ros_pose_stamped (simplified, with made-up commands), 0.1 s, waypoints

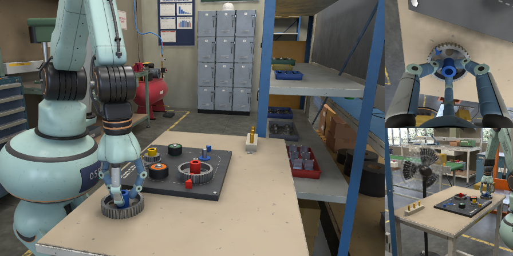R 289 -281 32, 0 0 -100, 96 -27 0, 27, tips 0 -21 147, 18 10 147, -19 11 147. Base. Camera 573 -834 359, -21 94 -27, 98 22 0
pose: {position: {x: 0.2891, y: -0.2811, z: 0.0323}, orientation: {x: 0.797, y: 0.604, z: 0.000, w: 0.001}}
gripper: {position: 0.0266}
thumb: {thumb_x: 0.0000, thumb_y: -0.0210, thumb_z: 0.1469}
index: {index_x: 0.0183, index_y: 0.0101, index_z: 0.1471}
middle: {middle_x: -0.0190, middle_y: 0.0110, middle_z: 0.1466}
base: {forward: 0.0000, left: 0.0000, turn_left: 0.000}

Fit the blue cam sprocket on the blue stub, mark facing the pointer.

pose: {position: {x: 0.2890, y: -0.2813, z: 0.0328}, orientation: {x: 0.799, y: 0.602, z: 0.000, w: -0.001}}
gripper: {position: 0.0081}
thumb: {thumb_x: 0.0000, thumb_y: -0.0024, thumb_z: 0.1381}
index: {index_x: -0.0048, index_y: -0.0033, index_z: 0.1332}
middle: {middle_x: 0.0029, middle_y: -0.0015, middle_z: 0.1342}
base: {forward: 0.0005, left: 0.0005, turn_left: 0.000}
